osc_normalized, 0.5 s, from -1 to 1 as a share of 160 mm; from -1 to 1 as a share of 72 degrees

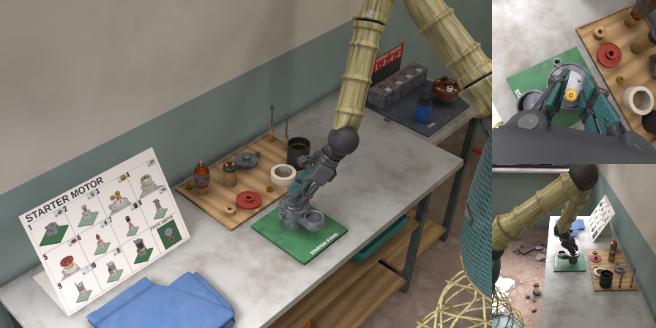R 614 -239 123, 51 4 -86, 7 -100 0, 26. Camera 689 1177 1358, 4 -78 -62, -100 -5 0

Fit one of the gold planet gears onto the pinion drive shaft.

[0.047, -0.078, 0.209, 0.002, 0.000, 0.007, 0.54]
